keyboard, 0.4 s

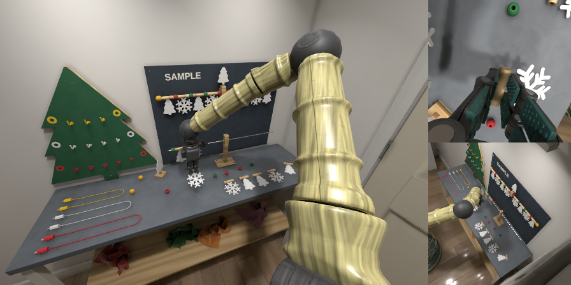R -107 539 652, -2 99 10, 32 10 -94, 15. Base. Head -41 31. Camera 653, 0 51 86, 100 0 0

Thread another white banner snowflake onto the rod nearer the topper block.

> a98 r42 w10 i18 j6 x6
